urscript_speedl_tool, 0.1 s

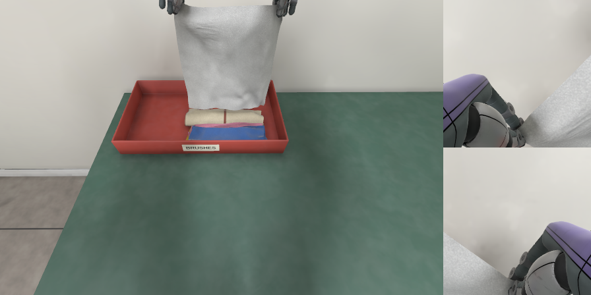R 126 165 492, 0 97 23, -1 -23 97, 0, tips 13 46 123, 22 52 126, 2 49 125, -12 47 122. L -100 163 490, -36 91 21, 1 23 -97, 0, tips 15 -50 123, 23 -54 127, 5 -44 124, -13 -47 121. Base. Head 0 54. Camera 550, 0 81 59, 100 0 0

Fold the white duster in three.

speedl(in_tool([-0.002, 0.078, 0.049, 0.00, 0.00, 0.00]), a=5) # right
rq_move(254) # right
set_thumb([0.000, 0.000, 0.000]) # right
set_index([0.000, 0.000, 0.000]) # right
set_middle([0.000, 0.000, 0.000]) # right
set_ring([0.000, 0.000, 0.000]) # right
speedl(in_tool([0.016, -0.074, 0.036, 0.00, 0.00, 0.00]), a=5) # left
rq_move(255) # left
set_thumb([0.000, 0.000, 0.000]) # left
set_index([0.000, 0.000, 0.000]) # left
set_middle([0.000, 0.000, 0.000]) # left
set_ring([0.000, 0.000, 0.000]) # left
set_base([0.000, 0.000, 0.00])
set_head([0.00, 0.00])
